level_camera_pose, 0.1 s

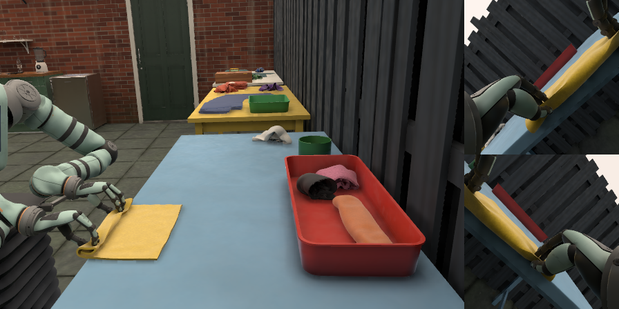R -329 410 732, 62 78 -3, 78 -62 -4, 6, tips 13 30 104, 18 48 106, 4 49 105. L -320 411 900, 62 79 -3, -79 62 4, 5, tips 13 -30 105, 18 -47 106, 4 -48 105. Base. Camera 425, -1 29 96, 100 4 0
R418602433562578497578438496006t500500500i500500500m500500500 L420603475562579497421562504005t500500500i500500500m500500500 B500500500

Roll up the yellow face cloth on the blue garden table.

R418603433561579497579439496000t501510497i499492497m500496498 L420603475561579497421561504000t500496499i500504499m500502500
